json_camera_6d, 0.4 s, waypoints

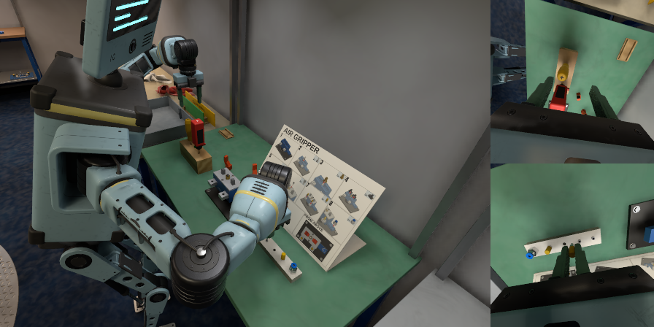R 70 203 810, -4 81 59, -55 -51 66, 12. L -230 -259 1138, -4 81 58, 84 -29 46, 69. Base. Camera 1578, 3 -81 -58
{"right": {"position": [0.070, 0.203, 0.810], "rotation": [-0.833, 0.302, -0.463, -0.552, -0.507, 0.662], "gripper": 0.012}, "left": {"position": [-0.230, -0.259, 1.138], "rotation": [-0.544, -0.504, 0.670, 0.838, -0.294, 0.460], "gripper": 0.069}, "base": [0.000, 0.000, 0.000]}

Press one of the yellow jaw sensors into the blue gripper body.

{"right": {"position": [-0.051, 0.103, 0.864], "rotation": [-0.833, 0.294, -0.469, -0.552, -0.509, 0.661], "gripper": 0.000}, "left": {"position": [-0.231, -0.259, 1.138], "rotation": [-0.546, -0.505, 0.668, 0.837, -0.295, 0.461], "gripper": 0.069}, "base": [0.000, 0.000, 0.000]}
